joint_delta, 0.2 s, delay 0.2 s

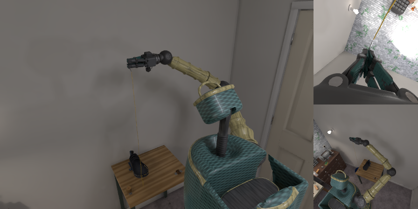R joints 111 25 116 95 138 32 -28, 594 214 1033, -6 100 2, -99 -6 -15, 1. Torso joints 790. Camera -470 522 1313, 82 -35 -45, -42 -91 -5

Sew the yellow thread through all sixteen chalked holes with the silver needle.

R546573393571452576572499
